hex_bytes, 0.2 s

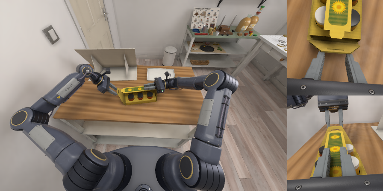R 14 526 483, -99 6 -14, -14 0 99, 16. L -192 536 454, 53 84 7, 14 0 -99, 36. Base. Head 0 52. Camera 630, 0 79 61, 100 0 0

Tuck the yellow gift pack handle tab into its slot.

7FB7FE7F6800800800D9D8217FE809800800800AC1800800800800800
